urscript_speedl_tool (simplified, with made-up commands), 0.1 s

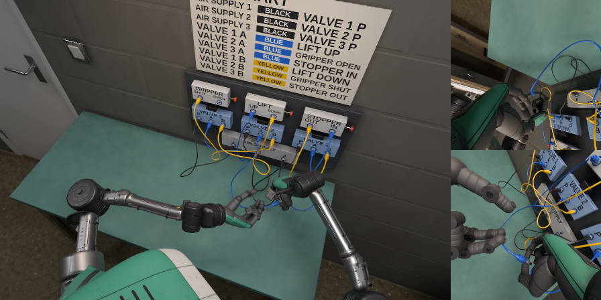R 173 935 471, 3 97 -23, -34 23 91, 1, tips 18 35 105, 20 57 107, 7 45 63, -10 43 56, -22 41 51. L 86 853 448, 73 -3 68, -42 -81 41, 29, tips 15 -25 124, 23 -69 125, 6 -68 125, -10 -40 66, -21 -39 60. Base. Camera 1104, -1 80 59, 100 1 0

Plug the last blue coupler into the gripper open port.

right: speedl(in_tool([0.040, 0.067, -0.124, 0.17, -0.01, -0.65]), a=5)
right: rq_move(255)
right: set_thumb([0.000, 0.000, 0.000])
right: set_index([0.000, 0.000, 0.000])
right: set_middle([0.000, 0.000, 0.000])
right: set_ring([0.000, 0.000, 0.000])
right: set_little([0.000, 0.000, 0.000])
left: speedl(in_tool([0.000, 0.000, 0.000, 0.00, 0.00, 0.00]), a=5)
left: rq_move(178)
left: set_thumb([0.000, 0.000, 0.000])
left: set_index([0.000, 0.000, 0.000])
left: set_middle([0.000, 0.000, 0.000])
left: set_ring([0.000, 0.000, 0.000])
left: set_little([0.000, 0.000, 0.000])
set_base([0.000, 0.000, 0.00])
